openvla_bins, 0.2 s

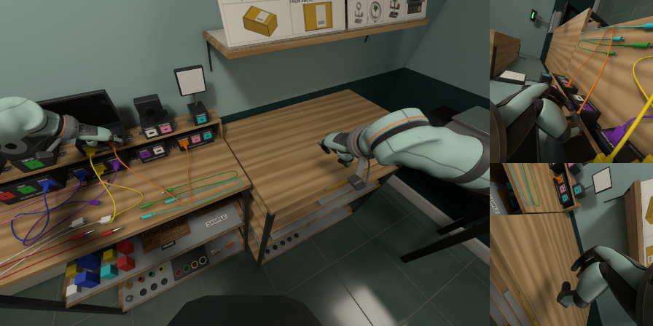R 235 -15 476, 36 42 83, -56 -62 55, 14, tips 14 20 91, 14 58 92, 6 36 62. L -428 -51 591, -13 37 92, -94 25 -23, 3, tips 17 -28 91, 15 -50 92, 5 -37 53. Base. Head 0 41. Camera 1365, 0 -66 -75

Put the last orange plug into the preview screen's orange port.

112 123 135 127 156 159 47 128 128 128 128 128 128 128 128 128 138 129 99 128 128 128 17 127 129 128 128 127 128 128 129 131 128 128 128 128 128
